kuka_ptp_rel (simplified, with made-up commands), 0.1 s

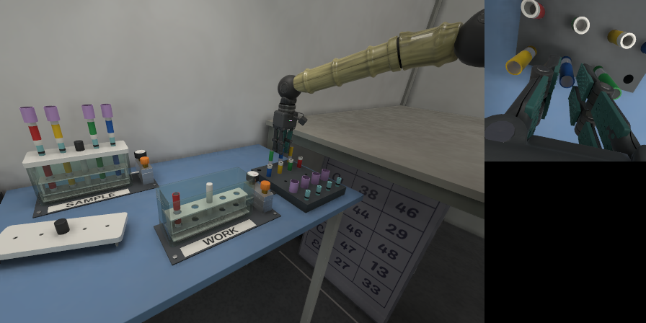R joints 136 32 24 79 -42 -69 14, 856 -388 951, 0 1 -100, -2 100 1, 22. Torso joints 486. Camera 272 218 1244, 74 -53 -40, -56 -83 6

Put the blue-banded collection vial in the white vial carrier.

PTP_REL {A1 -0.01, A2 0.00, A3 -0.01, A4 0.05, A5 0.02, A6 0.02, A7 0.03}
GRIP(10.2)
